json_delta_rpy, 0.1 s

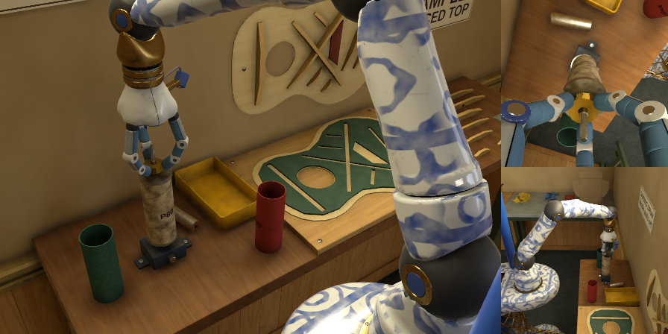R 518 150 220, -1 0 -100, -99 10 1, 25, tips 0 -21 146, 17 9 145, -18 11 145. Base. Camera -116 426 706, 64 -49 -59, -59 -81 2

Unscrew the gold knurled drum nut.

{"arm": {"position": {"x": 0.0, "y": 0.0, "z": 1.5}, "grip": 0.07}}
